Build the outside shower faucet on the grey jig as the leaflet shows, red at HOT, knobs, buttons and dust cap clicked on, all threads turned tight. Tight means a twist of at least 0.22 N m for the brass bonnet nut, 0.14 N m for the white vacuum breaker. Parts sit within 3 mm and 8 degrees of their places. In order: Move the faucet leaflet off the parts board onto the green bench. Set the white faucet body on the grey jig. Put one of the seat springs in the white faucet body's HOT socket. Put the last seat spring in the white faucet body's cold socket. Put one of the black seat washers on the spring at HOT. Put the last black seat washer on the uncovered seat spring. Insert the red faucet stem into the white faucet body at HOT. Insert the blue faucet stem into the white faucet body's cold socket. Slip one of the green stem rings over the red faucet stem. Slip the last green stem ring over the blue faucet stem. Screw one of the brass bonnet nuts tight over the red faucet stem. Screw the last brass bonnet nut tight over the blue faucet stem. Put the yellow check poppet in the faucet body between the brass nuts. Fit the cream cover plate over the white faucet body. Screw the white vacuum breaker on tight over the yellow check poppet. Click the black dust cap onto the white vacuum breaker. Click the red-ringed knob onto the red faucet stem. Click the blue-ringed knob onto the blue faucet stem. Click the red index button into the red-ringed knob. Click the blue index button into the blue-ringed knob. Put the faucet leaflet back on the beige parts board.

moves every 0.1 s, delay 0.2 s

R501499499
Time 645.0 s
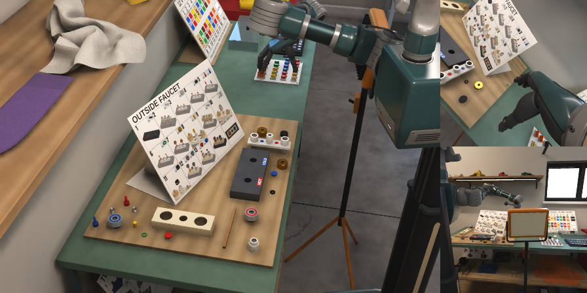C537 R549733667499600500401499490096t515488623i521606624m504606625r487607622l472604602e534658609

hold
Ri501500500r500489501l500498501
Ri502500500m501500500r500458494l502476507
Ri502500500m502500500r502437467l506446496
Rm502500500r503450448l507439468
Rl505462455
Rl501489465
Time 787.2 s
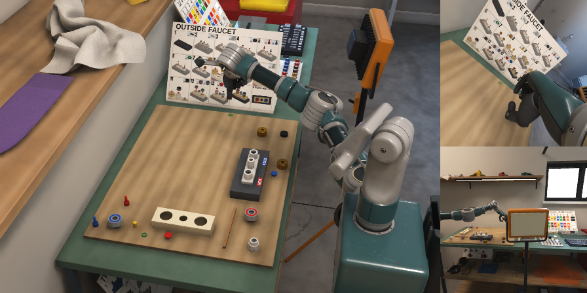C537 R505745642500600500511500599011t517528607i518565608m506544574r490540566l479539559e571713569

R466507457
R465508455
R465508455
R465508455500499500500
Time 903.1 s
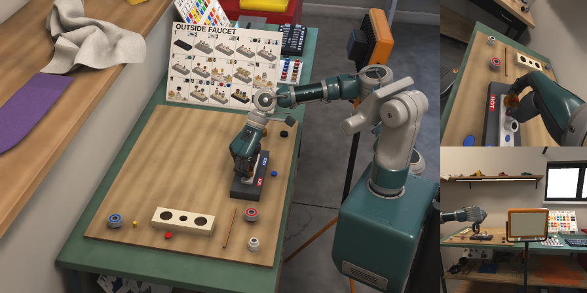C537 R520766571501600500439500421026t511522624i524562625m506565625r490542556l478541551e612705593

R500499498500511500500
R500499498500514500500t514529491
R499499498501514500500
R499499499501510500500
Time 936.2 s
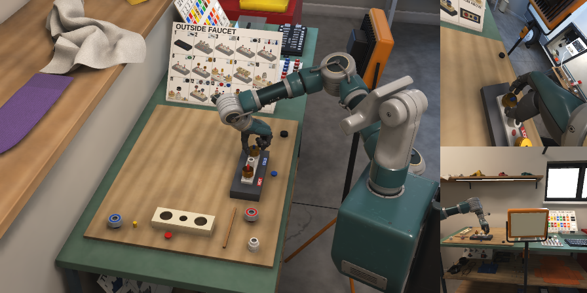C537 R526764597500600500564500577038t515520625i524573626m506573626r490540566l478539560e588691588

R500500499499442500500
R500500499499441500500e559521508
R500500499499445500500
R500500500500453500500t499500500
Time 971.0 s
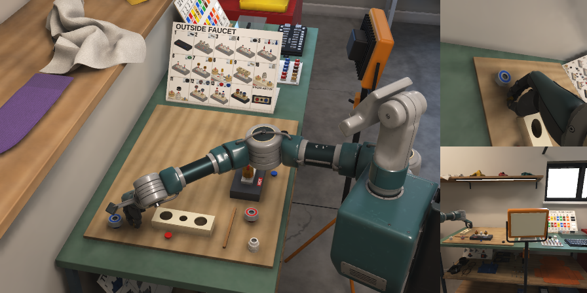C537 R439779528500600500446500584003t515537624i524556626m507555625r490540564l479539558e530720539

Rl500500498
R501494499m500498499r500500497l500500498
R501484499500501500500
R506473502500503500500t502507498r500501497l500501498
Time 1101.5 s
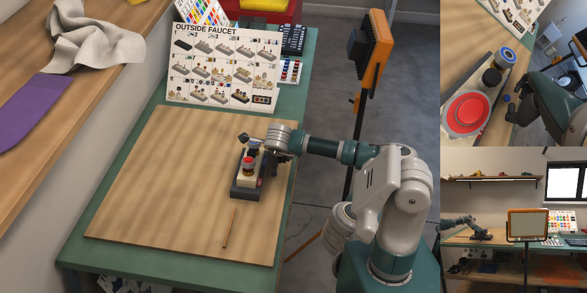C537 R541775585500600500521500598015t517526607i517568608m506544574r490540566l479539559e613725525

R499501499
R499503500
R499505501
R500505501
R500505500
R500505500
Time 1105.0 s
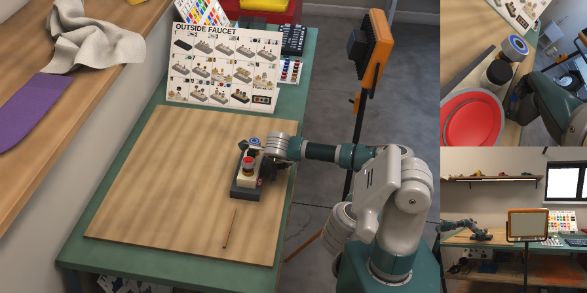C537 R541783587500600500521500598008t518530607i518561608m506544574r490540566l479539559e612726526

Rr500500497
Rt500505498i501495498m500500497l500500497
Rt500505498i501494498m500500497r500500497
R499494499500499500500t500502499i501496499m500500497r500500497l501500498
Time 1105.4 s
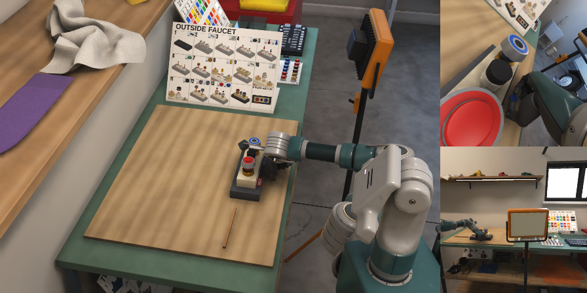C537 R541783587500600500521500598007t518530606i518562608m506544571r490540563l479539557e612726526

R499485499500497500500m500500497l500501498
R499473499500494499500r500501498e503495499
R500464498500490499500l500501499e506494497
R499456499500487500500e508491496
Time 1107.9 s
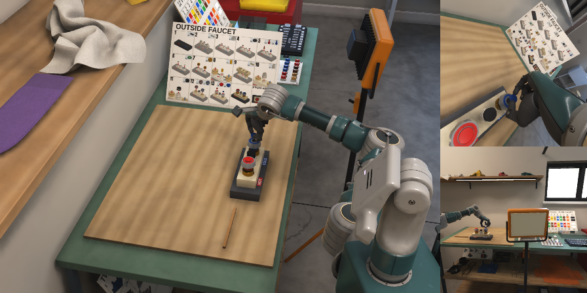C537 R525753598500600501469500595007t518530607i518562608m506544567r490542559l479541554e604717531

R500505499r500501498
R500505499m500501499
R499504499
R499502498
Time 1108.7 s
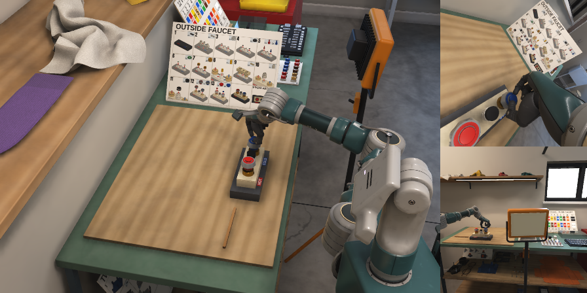C537 R525756597500600501469500595008t518531607i518562608m506545563r490543556l478542551e605718531

hold
R500501500
hold
R499501499t500505498i501493497
R499502499t500506497i501492496
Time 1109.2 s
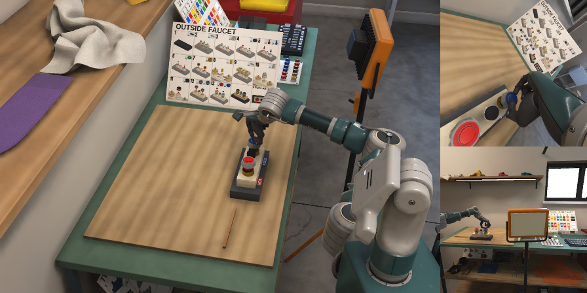C537 R525756597500600501469500595008t518530607i518562608m506545563r490543556l478542551e605718531

R499504499t500507496i502491495
R500504498t499504497i501494497m500500499
R500504498t499505497
R500506499t500506497i501492496
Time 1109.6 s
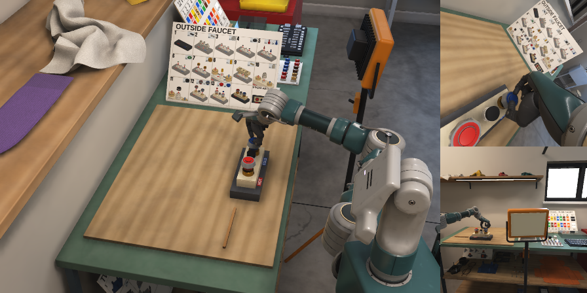C537 R525757597500600501469500595008t518530607i518561608m506545563r490543556l478542551e605718531

R500507499t500506497i501490496
R500507499t500508497i502489496
R500507500i502488495
Rt501510496i503487494
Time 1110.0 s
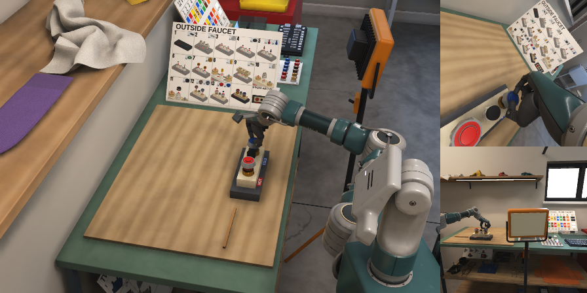C537 R525758597500600501469499595008t518531606i518562608m506545562r490543556l478542551e605718531

hold
R499500500
R499500499t500510496i501488495
hold
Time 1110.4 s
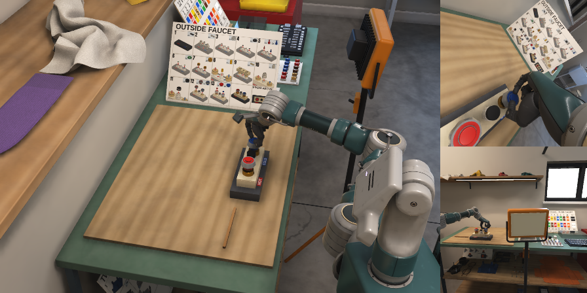C537 R525758597500600501469499595008t518531606i520562608m506545562r490543556l478542551e605717531

hold
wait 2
R499499499
hold
hold
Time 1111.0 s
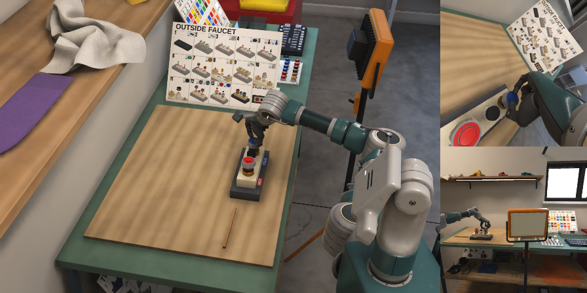C537 R525758597500600500469500595008t518530607i520561608m506545562r490543556l478542551e605717531

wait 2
Rt501506497i500494497
Rt500500499i500499500
Rt500499500i500501500
Rt500498500i500502500
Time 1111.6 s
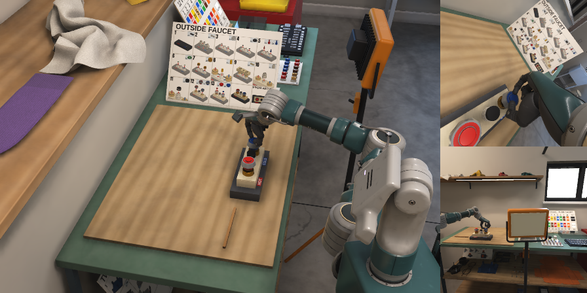C537 R525758597500600500469500595008t517530607i519561609m506545562r490543556l478542551e605717531

Rt500497500i500503500
R500500498t500497500i500503500
Rt500499500i499503500m500499503r500499502l500499502
hold
R499496499t500501500
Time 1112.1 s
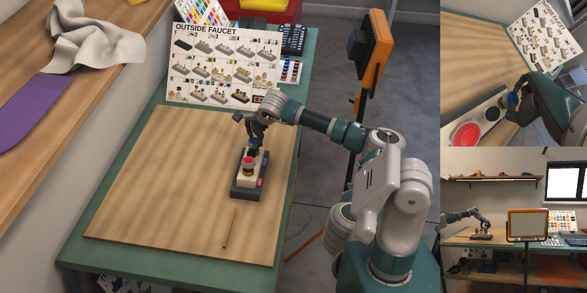C537 R525758597500600500469500595013t517527607i519564608m506545562r490543556l478542551e605717531

R499491499i500501500m500500501r500500501
R499484499m500500503r500500502l500500502
R500479499i500500499m500499506l500500503
R500477499i499499499m500500506r500500502l501498505e494499503
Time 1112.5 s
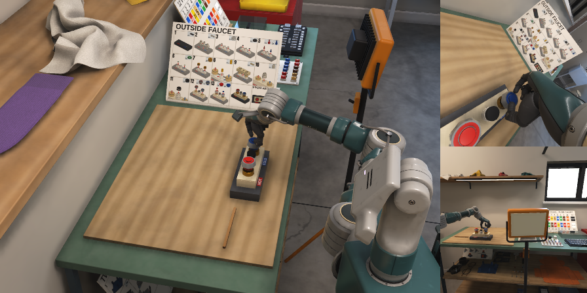C537 R525756597500600501469500595013t517528607i518566608m506544565r490542559l478541553e605716531

R499479499t500501499m500500505r500500502l501498503
R499485499m500500503l501499503
R499492498m500500502r500500502
Rr500500502
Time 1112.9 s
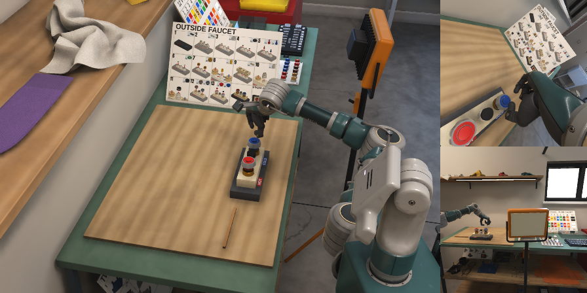C537 R525747598500600500469500595011t517528607i518565608m506544572r490542562l478539558e604715531

Rm500500501r500500502
Rr500500502
hold
Rr500499501
Rr500499501
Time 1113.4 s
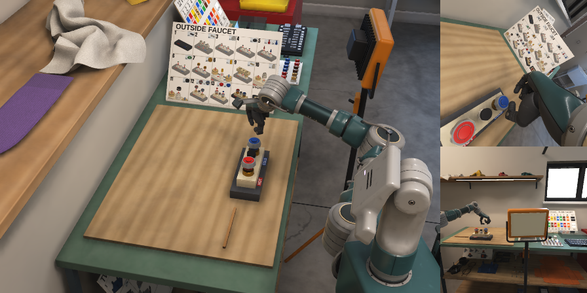C537 R525746597500600500469500595011t517529606i518565608m506543574r490541566l479539559e604715531

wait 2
Rt500497504i499504506m500500504
Rt500487514i498516515m499504521
Rt500472518i502530517m498525543
Rt500469513i506532510m499549544
Rt500473503i506520502m500557527
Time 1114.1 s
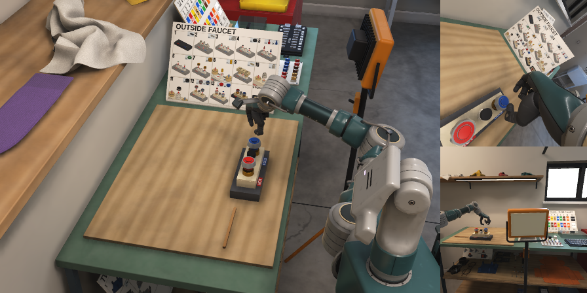C537 R525746597500600500469500595035t518515620i516583623m505548598r490541566l479539559e604715531

Rt498486499i505508499m502535507
Rt498493498i503504499m502518500
hold
Rm500504500
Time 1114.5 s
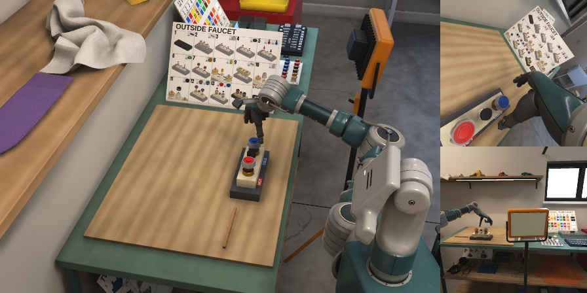C537 R525746597500600500469500595096t516489623i523604625m506602625r490541566l479539559e604715531

hold
hold
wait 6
R506500506t500507501i500495501m500497500
R513500515t500513501i500489501m500492500
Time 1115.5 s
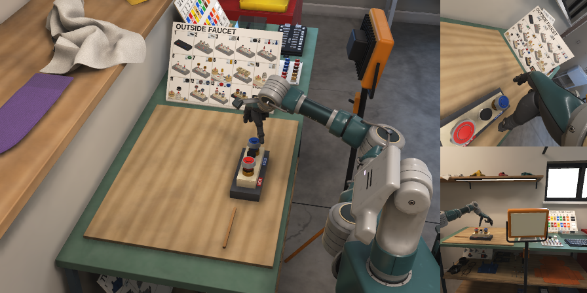C537 R525746597500600500469500595096t515488623i524606624m506606625r490541566l479539559e604715531

R521499524t499516501i500485501m500488500
R525500529499501500500t499514500i500488500m500488500e497503501
R528505534498506501500t500514500i500489500m500488500e492502504
R528511536496511501500t500514500i500489500m500488500e485501507
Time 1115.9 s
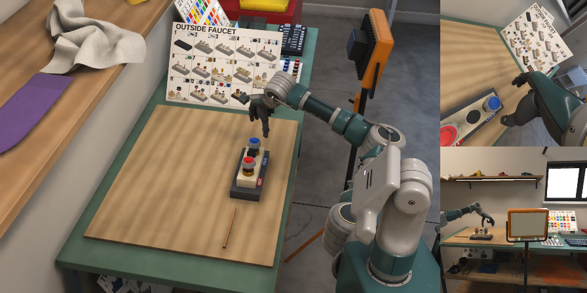C537 R532746606500600500469500595073t515504624i524590626m506594625r490541566l479539559e604715531

R523520532494515501500t500506500i500488500m500488500e480502508
R516527525494516502500t500504500i500495500m500489500e477504510
R508532517494515502500t500503500i500496500m500495500e478505508
R504531512495514502500t500499500i500499500m501500500e479505507
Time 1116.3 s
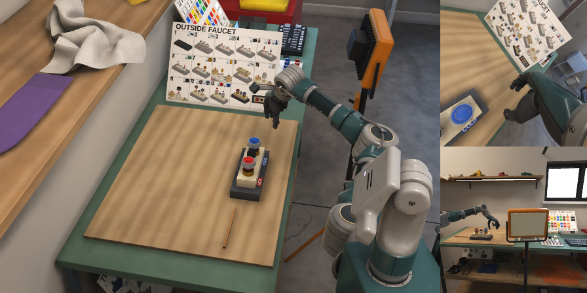C537 R541754620497600492486508599048t515515624i524577626m506579625r490541566l479539559e598716534

R502527507497511501500t500504500i499495500m500499500e482507506
R501521505498508501500t500501500i500499500m500498500
R500512501t500505500i500497500m500497500
Rt500499500i500501500
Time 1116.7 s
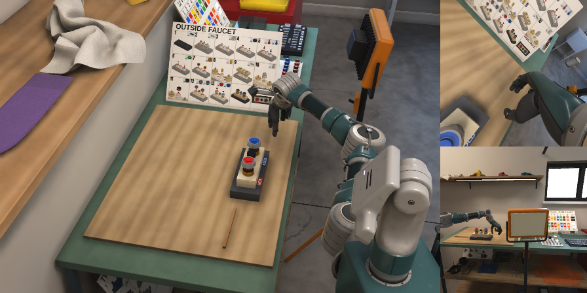C537 R542765624493599486502514599042t515518624i523574626m506577625r490541566l479539559e593718535

R500500498t500499500
hold
hold
hold
hold
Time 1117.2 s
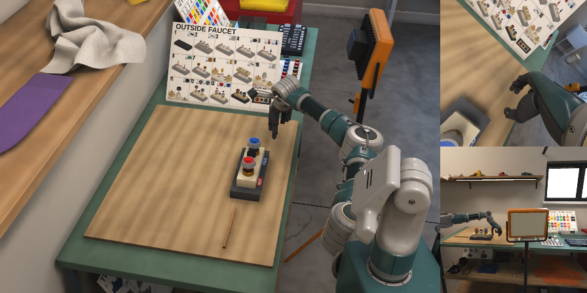C537 R542767624493599486503514599042t515518624i523575626m506575625r490541566l479539559e592718535

R499496498
R499491498e495493501
R499486498e495487501
R500481498e495480501
R500477498e495477502
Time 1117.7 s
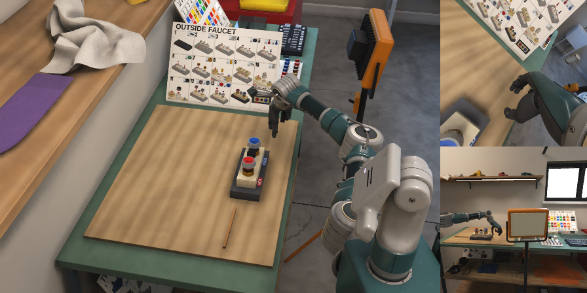C537 R542763624493599486503514599042t515518624i523575626m506575625r490541566l479539559e592716535

R500472499e495476501
R499471498e494476502
R499472498e494475501
R500474498e494475501
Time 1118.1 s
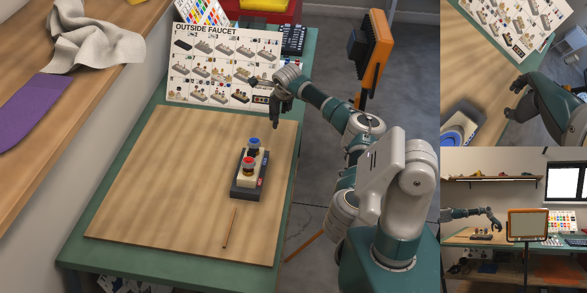C537 R542753624493599486503514599042t515518624i523575626m506575625r490541566l479539559e592706536

R500475498e495476502
R500479498e495480502
R499482498e495484501
R499482498e494484501
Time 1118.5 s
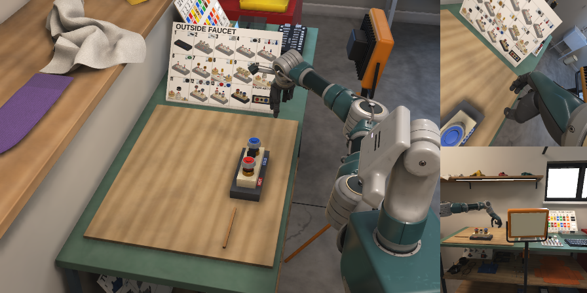C537 R542744624493599486503514599042t515518624i523575626m506575625r490541566l479539559e592696536

R499479498e494480501
R500477498e495476501
R500474498e495476501
R500474498e494475501
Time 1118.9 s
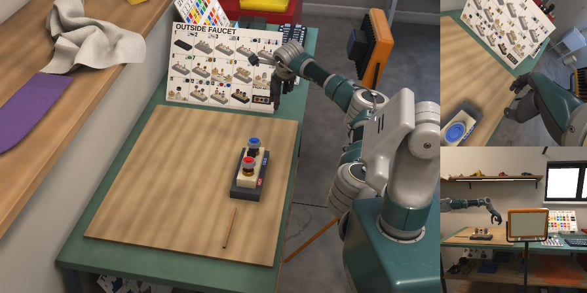C537 R542736624493599486503514599042t515518624i523575626m506575625r490541566l479539559e592688536

R499474498e494476502
R500478498e494478502
R499477498e494478502
R500477498e494477501
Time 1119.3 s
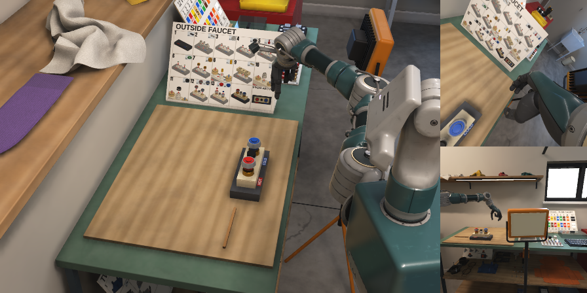C537 R542726624493599486503514599042t515518624i523575626m506575625r490541566l479539559e592679536

R500476498e494477502
R500476498e495477501
R499479498e494478502
R499483498e494481501
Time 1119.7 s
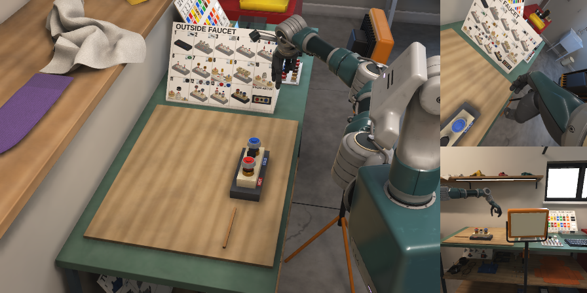C537 R542716624493599486503514599042t515518624i523575626m506575625r490541566l479539559e592669535

R499489498e494487501
R499494498
R500498498
hold
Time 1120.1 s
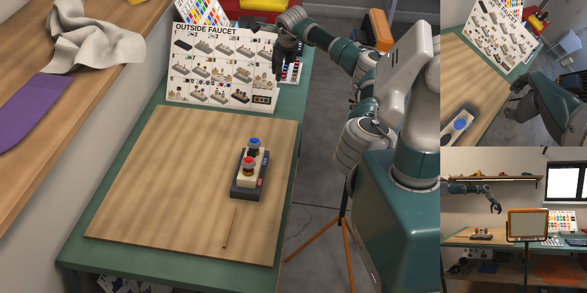C537 R542712624493599486503514599042t515518624i523575626m506575625r490541566l479539559e592663535

hold
hold
B499499500
B497497502
B494494506
